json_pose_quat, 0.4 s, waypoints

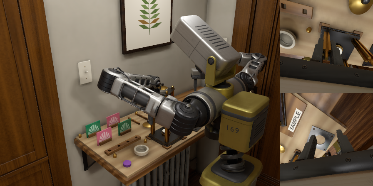R 319 -340 183, 0 0 -100, -71 -70 0, 48. L 363 24 107, 0 0 -100, -5 -100 0, 16. Base. Camera -369 841 702, 66 -66 -37, -71 -70 -2
{"right": {"position": [0.319, -0.340, 0.183], "rotation": [0.001, 0.923, -0.386, 0.002], "gripper": 0.048}, "left": {"position": [0.363, 0.024, 0.107], "rotation": [0.002, 1.000, -0.027, 0.001], "gripper": 0.016}, "base": [0.000, 0.000, 0.000]}

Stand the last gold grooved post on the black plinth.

{"left": {"position": [0.363, 0.024, 0.104], "gripper": 0.026}}
